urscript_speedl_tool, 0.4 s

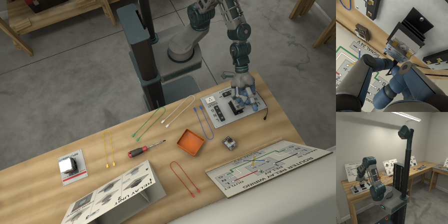R 300 1036 462, 15 71 -69, 98 -1 20, 0, tips 0 -10 156, -24 0 96, 0 10 155, -126 0 136. Base. Camera 1996, -7 92 38, 100 7 0

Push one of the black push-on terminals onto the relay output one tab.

speedl(in_tool([-0.012, -0.001, -0.013, 0.00, 0.00, 0.00]), a=5)
rq_move(254)
set_thumb([0.000, 0.010, 0.006])
set_index([0.000, 0.000, 0.000])
set_middle([0.000, 0.000, 0.000])
set_ring([0.000, 0.000, 0.000])
set_base([0.000, 0.000, 0.000])
